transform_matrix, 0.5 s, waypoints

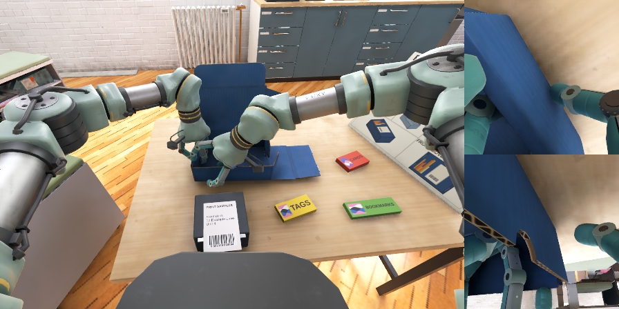R 504 63 837, 15 54 -83, -67 67 32, 76, tips 0 -42 146, 36 21 146, -45 29 146. L 576 105 801, -9 -7 -99, -1 100 -7, 7, tips 0 17 145, 7 -5 143, -7 -5 143. Base. Head 0 44. Camera 106 0 1282, 71 0 -70, 0 -100 0
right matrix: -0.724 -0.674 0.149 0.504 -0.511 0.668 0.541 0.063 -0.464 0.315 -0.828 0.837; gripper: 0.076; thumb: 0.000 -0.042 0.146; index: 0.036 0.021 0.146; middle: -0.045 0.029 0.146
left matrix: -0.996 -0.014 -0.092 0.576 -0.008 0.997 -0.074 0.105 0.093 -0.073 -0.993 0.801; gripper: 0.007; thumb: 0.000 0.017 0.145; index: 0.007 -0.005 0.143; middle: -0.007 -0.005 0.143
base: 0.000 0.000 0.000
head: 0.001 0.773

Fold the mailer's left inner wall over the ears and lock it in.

right matrix: -0.735 -0.664 0.136 0.504 -0.522 0.682 0.512 0.059 -0.433 0.306 -0.848 0.823; gripper: 0.059; thumb: 0.000 -0.042 0.147; index: 0.037 0.021 0.146; middle: -0.024 0.010 0.145
left matrix: -0.995 -0.013 -0.095 0.576 -0.006 0.997 -0.076 0.103 0.095 -0.075 -0.993 0.799; gripper: 0.004; thumb: 0.000 0.013 0.143; index: 0.007 -0.004 0.142; middle: -0.006 -0.004 0.142
head: -0.001 0.772
